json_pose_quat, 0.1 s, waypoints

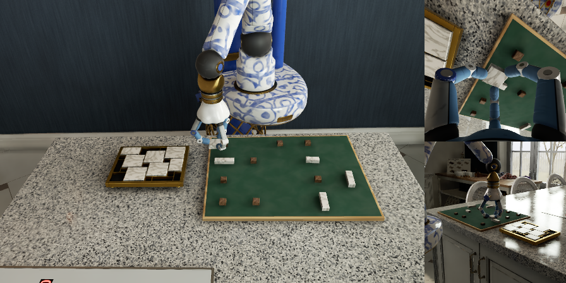R 347 -263 53, 0 1 -100, 39 92 1, 36, tips 0 -24 132, 25 12 133, -24 12 133. Base. Camera 1227 -547 694, -79 25 -56, 33 94 -5
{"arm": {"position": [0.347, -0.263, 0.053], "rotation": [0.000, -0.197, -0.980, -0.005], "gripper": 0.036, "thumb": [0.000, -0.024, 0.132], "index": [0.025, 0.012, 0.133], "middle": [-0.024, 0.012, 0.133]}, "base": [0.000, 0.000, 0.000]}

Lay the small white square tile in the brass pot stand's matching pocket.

{"arm": {"position": [0.346, -0.319, 0.054], "rotation": [-0.005, -0.206, -0.979, -0.001], "gripper": 0.021, "thumb": [0.000, -0.019, 0.130], "index": [0.013, 0.007, 0.127], "middle": [-0.012, 0.007, 0.127]}}
